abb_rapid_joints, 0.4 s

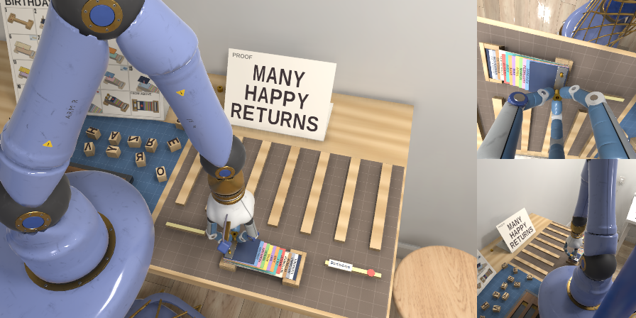R joints 34 28 -4 140 9 12 -137, 291 -178 61, 0 0 -100, -2 100 0, 10, tips 0 -12 146, 12 7 145, -11 7 145. Torso joints 579. Base. Camera -47 -514 896, 46 42 -78, 60 -80 -7
MoveAbsJ [33.7,27.6,-4.3,140.3,9.1,12.4,-137.5], vmax, fine, tool0;
g_MoveTo 10.2;
Set_thumb [0.0,-12.2,145.6];
Set_index [12.5,7.1,145.2];
Set_middle [-10.7,7.0,145.0];
Set_torso [578.5];
Set_base [0.0,0.0,0.0];

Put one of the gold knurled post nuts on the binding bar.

MoveAbsJ [25.9,28.6,-12.9,140.3,28.4,13.3,-104.4], vmax, fine, tool0;
g_MoveTo 0.0;
Set_thumb [1.0,-6.6,142.3];
Set_index [3.1,2.4,140.9];
Set_middle [-2.6,2.8,141.3];
